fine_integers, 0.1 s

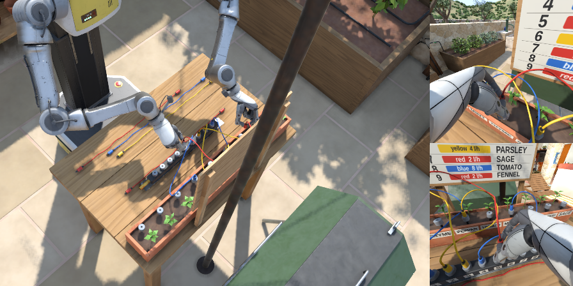R 688 -63 119, 26 49 -83, 87 -49 -2, 0, tips 18 40 122, 19 64 123, 7 49 67, -11 47 59. L 826 144 180, 40 -41 -82, -71 -70 1, 0, tips 18 -41 122, 18 -64 124, 7 -49 67, -11 -47 60. Base. Camera 1229 -707 1708, -25 41 -88, 72 68 11
68828,-6340,11878,-23750,-13739,-7093,0,1801,4029,12177,1861,6390,12340,706,4871,6666,-1093,4731,5923,82633,14403,17952,25766,-10678,8013,0,1820,-4150,12186,1847,-6444,12398,720,-4912,6726,-1088,-4681,6031,0,0,0

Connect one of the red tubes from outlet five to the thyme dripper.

68560,-4925,9396,-23654,-13598,-7289,0,2001,5627,11479,2162,4893,11642,706,4872,6753,-1096,4648,6008,82921,13475,15651,25674,-10486,8187,0,2217,-6818,10763,2451,-3833,10794,722,-4910,6734,-1086,-4678,6038,-1,-8,-4
